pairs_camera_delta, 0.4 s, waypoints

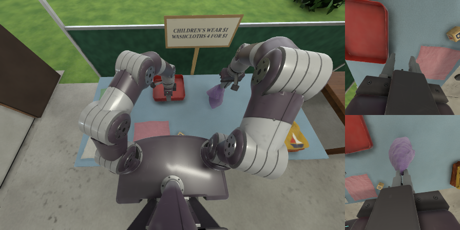R 283 -163 657, 3 28 96, 100 -4 -2, 8. L -24 -124 787, 0 42 91, -1 91 -42, 40. Base. Camera 845, 0 -42 -91

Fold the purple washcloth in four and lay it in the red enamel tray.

R: position x=-3 y=+62 z=-4 rotation rx=-6.2 ry=-0.8 rz=+0.4 grip=-2 | L: position x=+0 y=+0 z=+0 | base forward=+0 left=+0 turn_left=+0.0
